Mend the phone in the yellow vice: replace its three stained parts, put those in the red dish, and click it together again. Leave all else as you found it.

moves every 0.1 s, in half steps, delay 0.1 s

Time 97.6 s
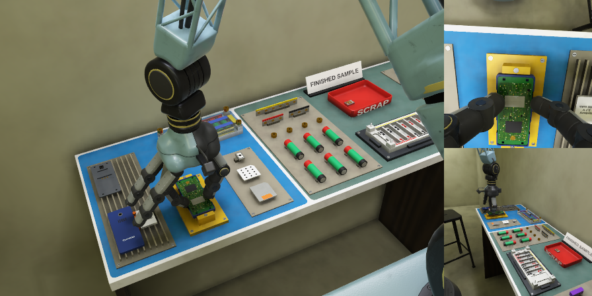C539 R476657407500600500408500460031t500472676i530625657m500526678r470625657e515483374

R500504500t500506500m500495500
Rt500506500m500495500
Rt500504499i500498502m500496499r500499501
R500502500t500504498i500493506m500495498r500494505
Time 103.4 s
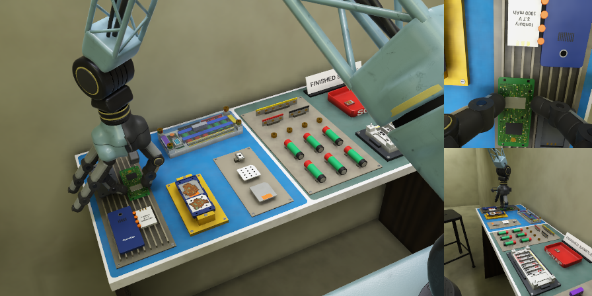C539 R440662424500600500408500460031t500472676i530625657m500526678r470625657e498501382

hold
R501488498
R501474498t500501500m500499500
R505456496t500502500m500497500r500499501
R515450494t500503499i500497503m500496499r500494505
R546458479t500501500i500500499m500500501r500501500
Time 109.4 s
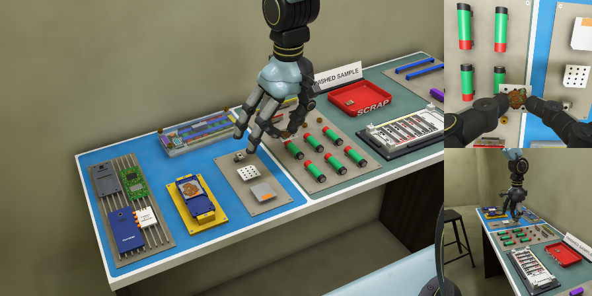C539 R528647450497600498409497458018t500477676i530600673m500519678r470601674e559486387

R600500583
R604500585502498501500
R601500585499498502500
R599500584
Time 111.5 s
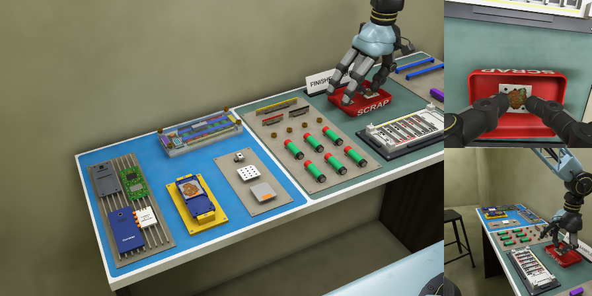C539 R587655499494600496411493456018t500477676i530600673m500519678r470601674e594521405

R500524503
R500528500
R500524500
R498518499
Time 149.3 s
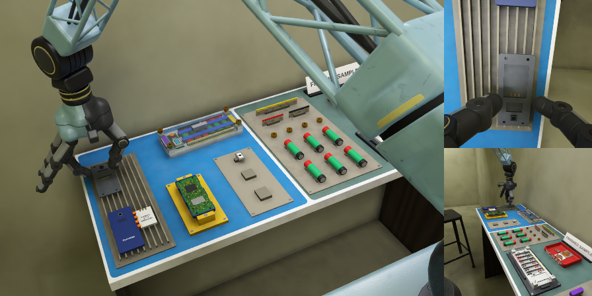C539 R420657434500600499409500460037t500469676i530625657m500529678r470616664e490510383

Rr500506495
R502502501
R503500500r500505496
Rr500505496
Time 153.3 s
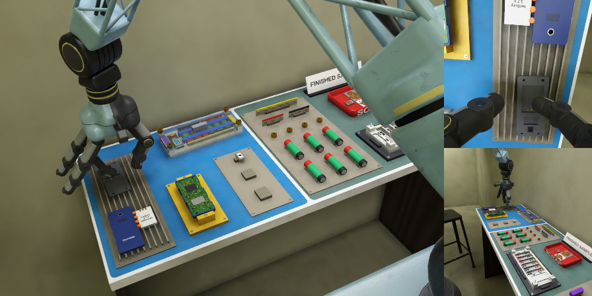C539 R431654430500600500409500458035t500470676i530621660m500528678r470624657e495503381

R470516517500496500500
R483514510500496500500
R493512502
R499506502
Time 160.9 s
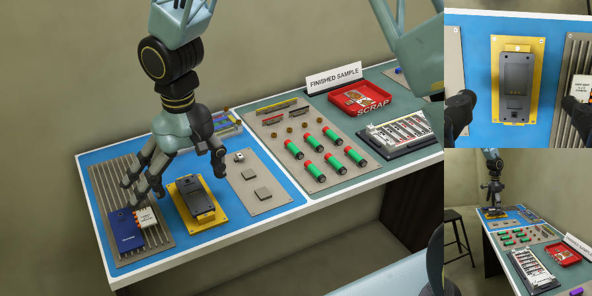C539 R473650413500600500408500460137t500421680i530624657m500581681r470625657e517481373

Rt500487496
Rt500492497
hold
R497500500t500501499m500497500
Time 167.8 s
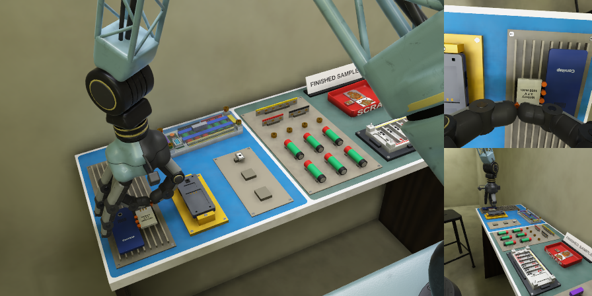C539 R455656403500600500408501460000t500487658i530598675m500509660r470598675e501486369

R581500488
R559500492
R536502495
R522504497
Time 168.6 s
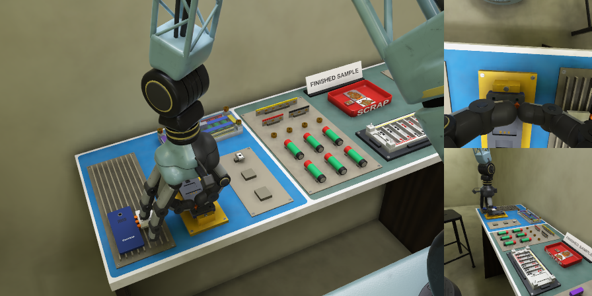C539 R475657400500600500408500460000t500487658i530596676m500509660r470596676e511481370

hold
R498502499
hold
R500504497
R501504498
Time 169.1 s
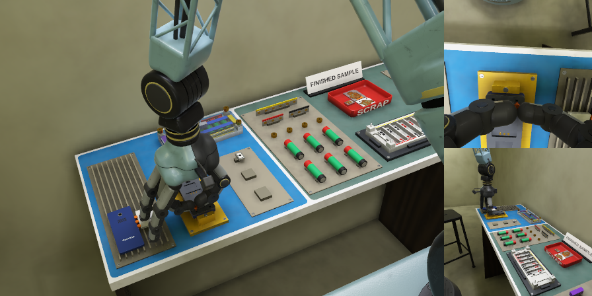C539 R475658400501600500408501460000t500487658i530596676m500509660r470596676e510482370

hold
R500502500
R500504500
hold
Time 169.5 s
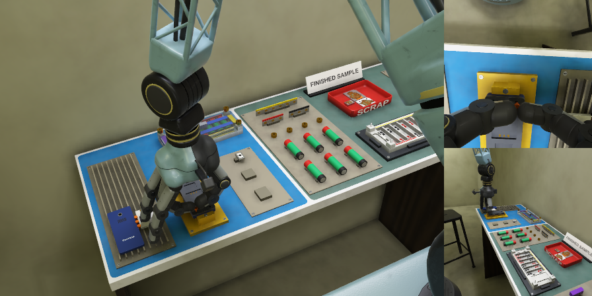C539 R475658400501600500408501460000t500487658i530596676m500509660r470596676e510482370

hold
hold
hold
R500502500
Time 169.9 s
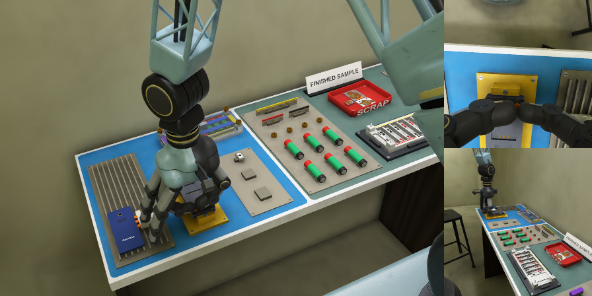C539 R475659400501600500408501460000t500486658i530596676m500509660r470596676e510483370

R500504500
R500506500
R500506500
hold
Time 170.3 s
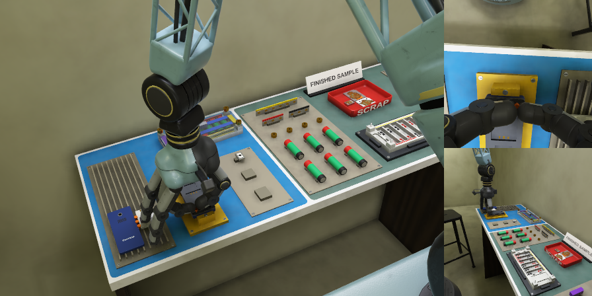C539 R475659399501600500408501460000t500487658i530596676m500509660r470596676e509483371

hold
R499506502t500511493i500501499m500483489
R499508502t500513492m500479486
R500510500i500499500r500499500
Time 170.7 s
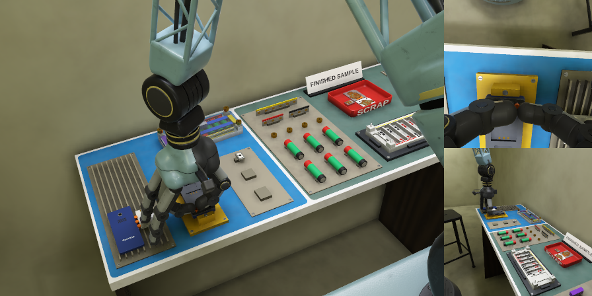C539 R475659400501600500408501460000t500487658i530595676m500509660r470596676e509483371

R500512500
Rr500499500
hold
R500502500
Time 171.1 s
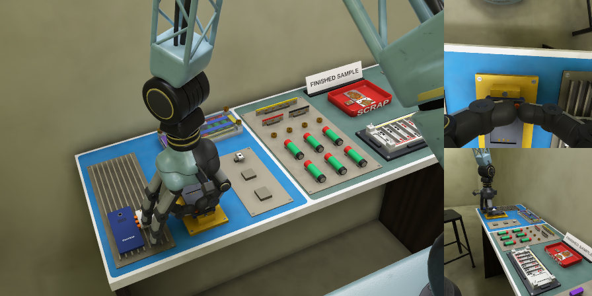C539 R475661400501600500408501460000t500487658i530595676m500509660r470595676e509484371

R500498500
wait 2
Rt500511494m500484490
Rt500504498m500494497
Rt500499500m500501500
hold
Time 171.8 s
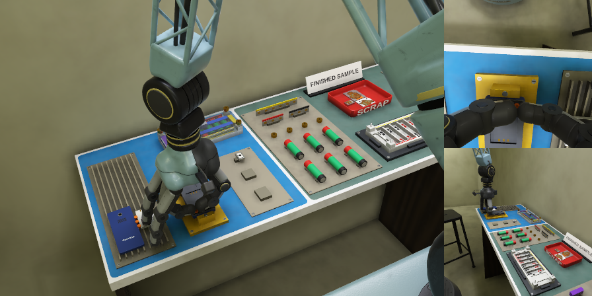C539 R475660400501600500408501460000t500487659i530595676m500509661r470595676e509484371

Rt500498500
Rt500498500i500505497m500503500r500505497
Rt500495500i500516492m500506500r500516491
Ri500517491m500506500r500520488
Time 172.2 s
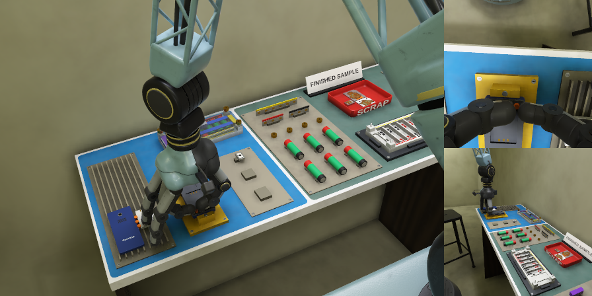C539 R475660400501600500408501460002t500485658i530596675m500510660r470596676e509484371

Ri500519488r500517489
Ri500514489r500512492
Ri500511491r500508494
Rr500507495
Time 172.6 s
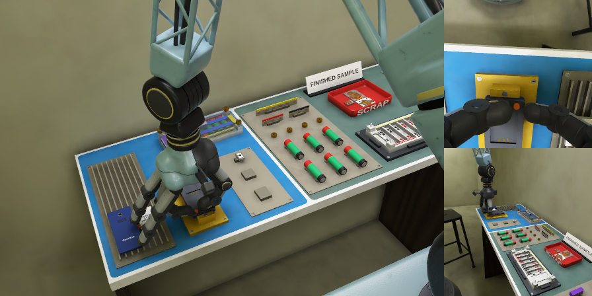C539 R475660400501600500408501460012t500481658i530618663m500516660r470617663e509484371

Rr500505496
Ri500502499
hold
R500498500
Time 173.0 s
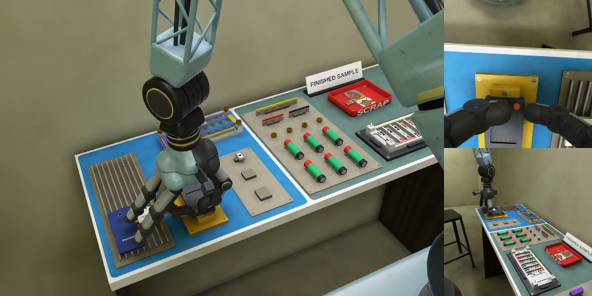C539 R475660400501600500408501460012t500481658i530624657m500516660r470624658e509484371

R500492500r500502498
R496484499
R477482500
R454484501r500503497
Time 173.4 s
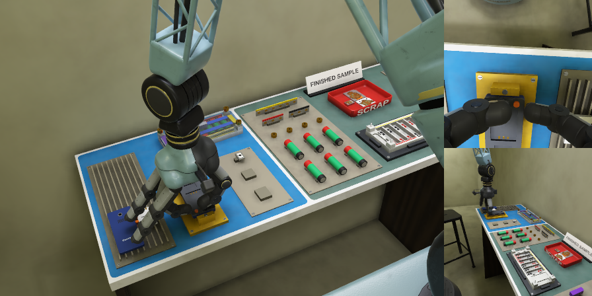C539 R475659400500600500408501460012t500481658i530625657m500516660r470623659e510483370

R426490505
R408496503
R396502505
R399506505
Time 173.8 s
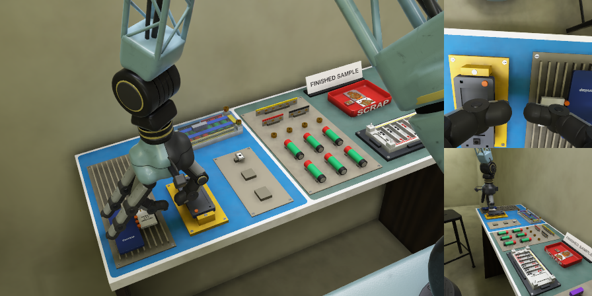C539 R461656400501600500408501460012t500481658i530625657m500516660r470622659e504484369

R422512504
R449518502
R476520502
R490520500
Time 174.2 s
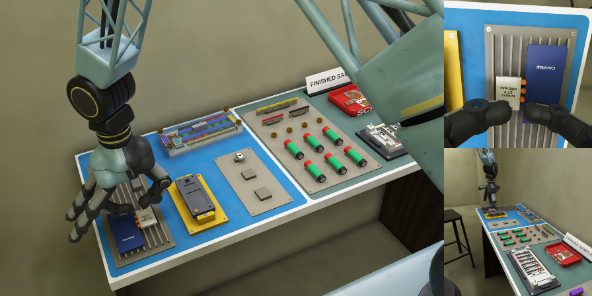C539 R445659401501600500408501460012t500481658i530625657m500516660r470622659e495490369

R500514500
hold
R502502501
hold
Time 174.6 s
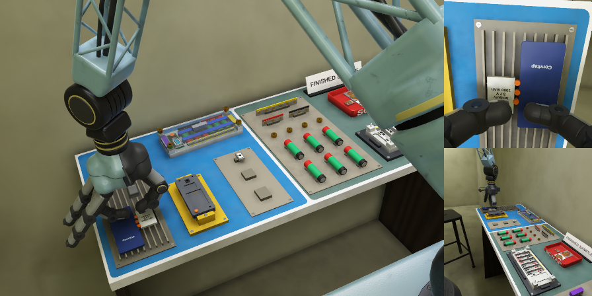C539 R443662401501600500408501460012t500481658i530625657m500516660r470622659e493493370

hold
hold
R502496491506500489500
R502496487508500479500
R498496489509500482500
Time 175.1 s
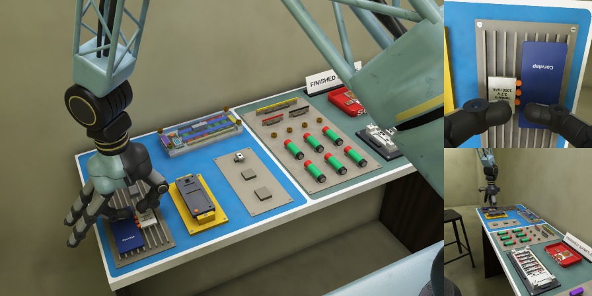C539 R444662401503600501408503460012t500481658i530625657m500516660r470622659e491493368

R500502497
R503502502
hold
hold
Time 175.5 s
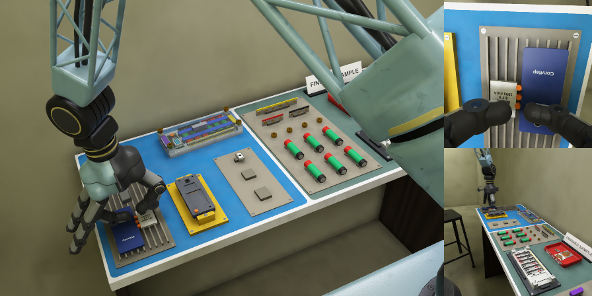C539 R444662400511599505409512461012t500481658i530625657m500516660r470622659e485493362

hold
R500504503
R500510503
R500514503
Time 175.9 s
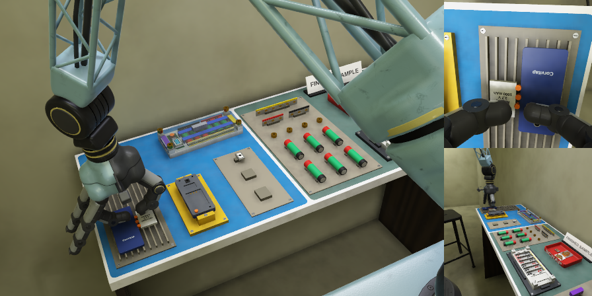C539 R444662400511599505409512460012t500481658i530625657m500516660r470622659e485493362

R502510501
R500508500
R500506500
hold
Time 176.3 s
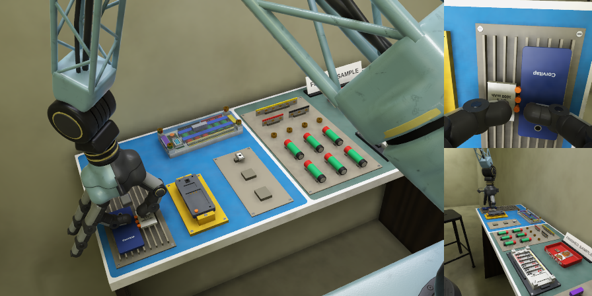C539 R444665400511599505409512460012t500481658i530625657m500516660r470622659e483495363

hold
Rm500501500
hold
hold
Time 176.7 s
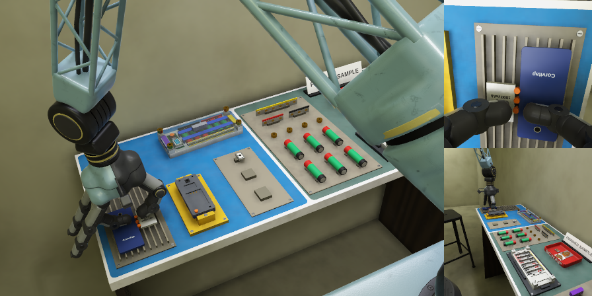C539 R444665400511599505409512460012t500481658i530625657m500516660r470622659e483495363

hold
R500502500
Rm500501501
hold
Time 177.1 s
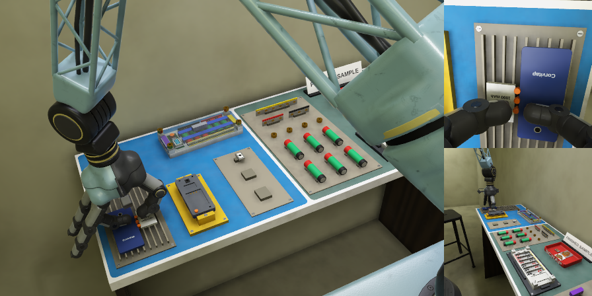C539 R444665400511599505409512460012t500481658i530625657m500516659r470622659e483495363

hold
Rm500502501
R502502501
R504502501
Rm500502502
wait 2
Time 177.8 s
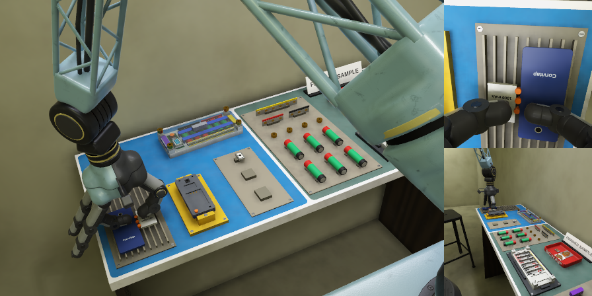C539 R444665400511599505409512460013t500481658i530625657m500517660r470622659e484495363

R502498501
R500494500
R498490499
R497486498m500499500
R498488499m500499499
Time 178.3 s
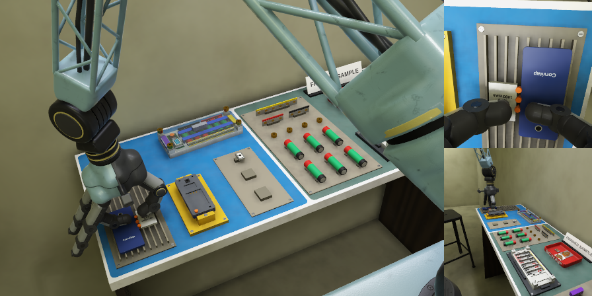C539 R444664400511599505409512460014t500481658i530625657m500518661r470622659e484494363

R500492500
Rm500499499
hold
hold
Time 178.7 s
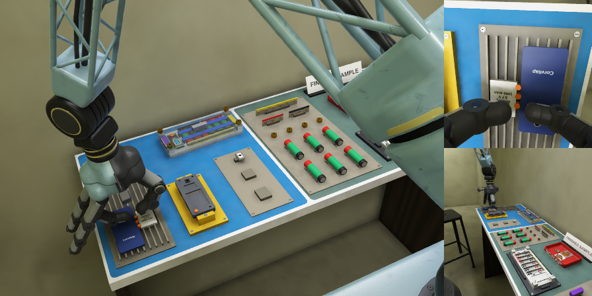C539 R444662400511599505409512460013t500481658i530625657m500517660r470622659e485493362

R499498504493500512500
R498494509489500522500
R503496512491500518500
hold
R497504498
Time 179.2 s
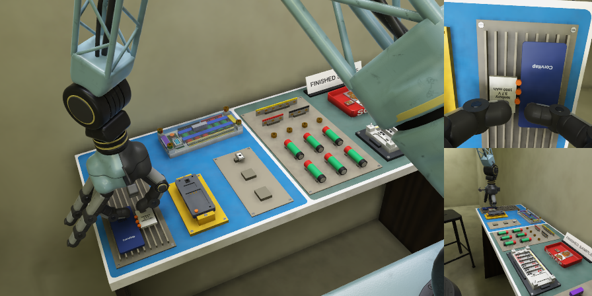C539 R444661402501600500408501460013t500481658i530625657m500517660r470622659e493492369

hold
hold
hold
R503506500
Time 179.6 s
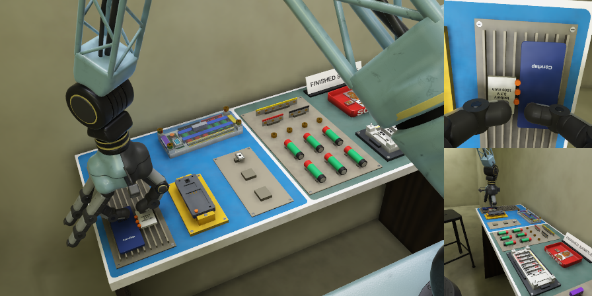C539 R444662401500600500408500460013t500481658i530625657m500517660r470622659e494493370

R504512501502502501500
R502514501
R500510500
hold
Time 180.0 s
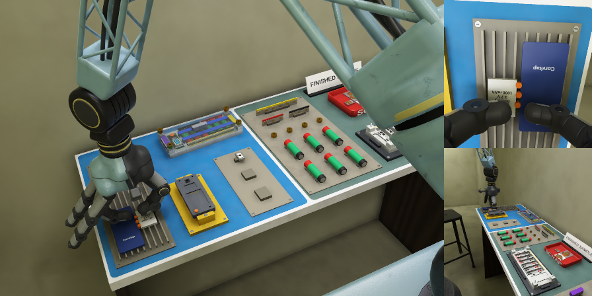C539 R444664401500600500408500461013t500481658i530625657m500517660r470622659e493494371

R502502501
Rt500502500m500498500r500502498
Rt500505500m500495500
Rm500495500
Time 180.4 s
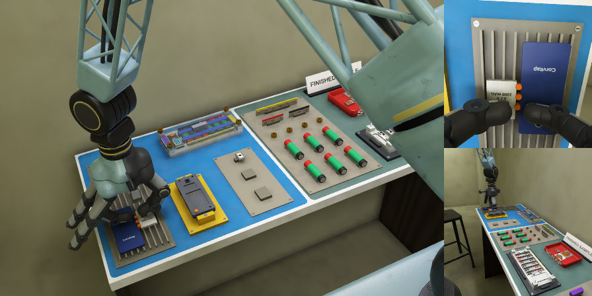C539 R444665402500600500408500461011t500482658i530625657m500516660r470622660e492494371

R500500500t500505500m500495500r500503497
Rt500504500m500495500
Rt500504500m500495500
Rt500504500
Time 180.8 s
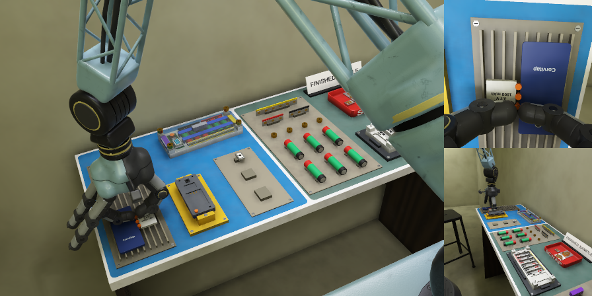C539 R444665402500600500408500461000t500487659i530625657m500510660r470621661e492494371

Rt500501498i500499501m500497498
Rt500504496i500496504m500493495r500501499
Rt500506494i500493506m500488492r500496503
Rt500507495i500491507r500493505
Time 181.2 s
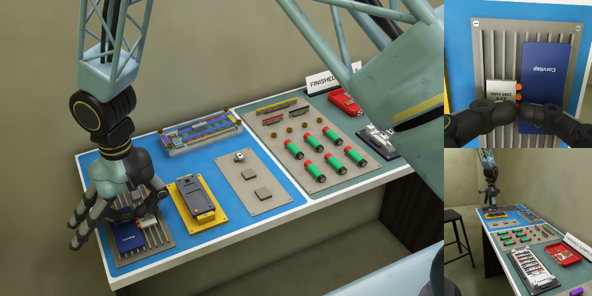C539 R444665402500600500408500461000t500487658i530623659m500510660r470619662e492494371

Rt500508495i500491507m500488493r500493505
Ri500494504r500496503
Ri500497502
R500492500r500501499
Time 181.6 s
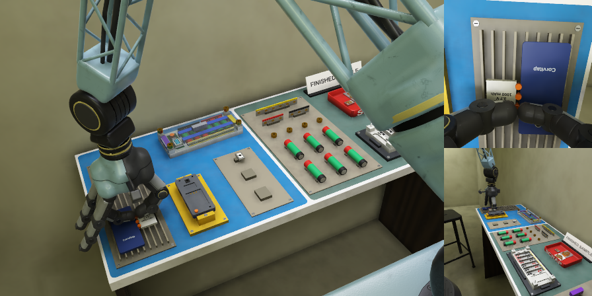C539 R444665402500600500408500461000t500487658i530607671m500510660r470607671e492494371

R500486500
R501476498
R506470499
R517468500
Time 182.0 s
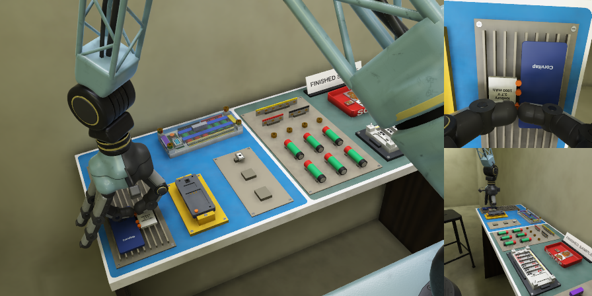C539 R444661401500600501408500461000t500487658i530605672m500510660r470604673e494493370

R532472501
R557484500e531474496
R579492502e537476500
R590498503
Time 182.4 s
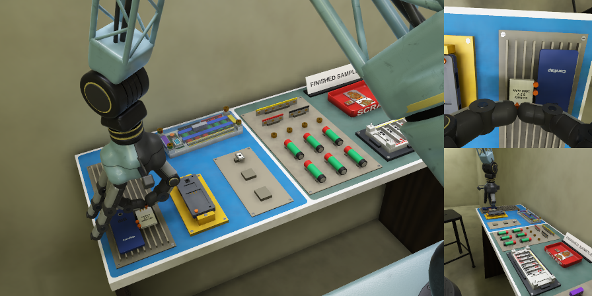C539 R453657402500600501408500461000t500487658i530605672m500510660r470603673e499487368

R592500504
R592500504
R589500501
R572500501
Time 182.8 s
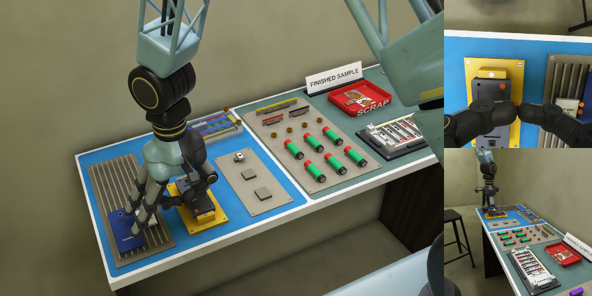C539 R472656402499600501408500461000t500487658i530605672m500510660r470603673e509483370

R552502501
R532502501
R520502500
R510504500
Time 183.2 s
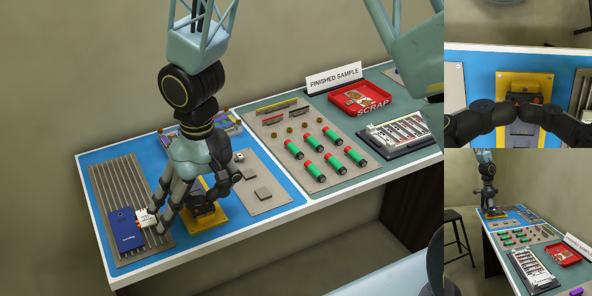C539 R482657402499600500408500460000t500487658i530605672m500510660r470603673e515481371

R503504502
hold
hold
hold
